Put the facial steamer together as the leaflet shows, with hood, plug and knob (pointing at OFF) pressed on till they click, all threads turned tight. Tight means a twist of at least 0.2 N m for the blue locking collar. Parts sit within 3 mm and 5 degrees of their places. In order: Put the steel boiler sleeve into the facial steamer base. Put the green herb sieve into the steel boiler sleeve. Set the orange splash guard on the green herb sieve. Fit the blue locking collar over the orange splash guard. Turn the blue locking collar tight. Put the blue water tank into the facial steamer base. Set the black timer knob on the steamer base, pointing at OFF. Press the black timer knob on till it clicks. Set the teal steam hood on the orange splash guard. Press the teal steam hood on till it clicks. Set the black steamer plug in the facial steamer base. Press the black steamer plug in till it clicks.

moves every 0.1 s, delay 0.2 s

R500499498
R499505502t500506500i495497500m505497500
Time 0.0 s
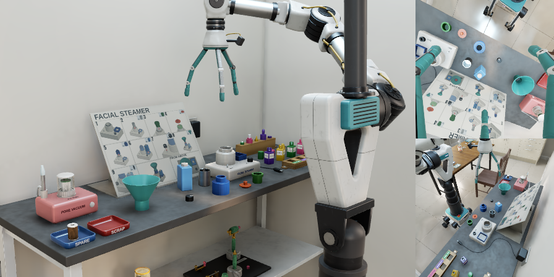C512 R506546643500600500426500433175t500404700i583548700m417548700e593489656

R497515508t500512500i490494500m510494500
R494533517t500512500i490494500m510494500
R491553525t500511500i491495500m509495500
R490569530t500511500i490495500m510495500
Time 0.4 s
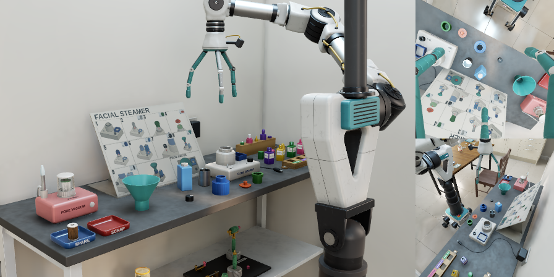C512 R506548644500600500426500433161t500413700i575543700m425543700e593490656

R490578533t500511500i490495500m509495500
R490582533t500511500i491495500m509495500
R490583533t500511500i491494500m509494500
R490583532t500511500i491494500m509494500e491540515
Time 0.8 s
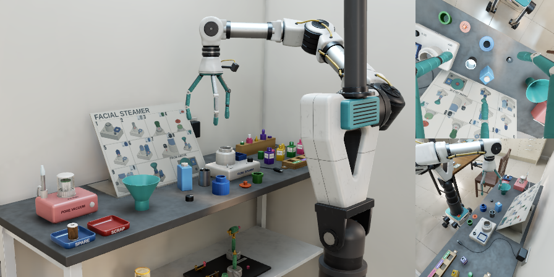C512 R503570654500600499426500433133t500428700i563537700m436537700e592500662

R490582531t500511500i490494500m510494500
R492573526t500511500i490494500m510495500
R494560520t500511500i490494500m510495500
R496541512t500511500i490494500m510494500
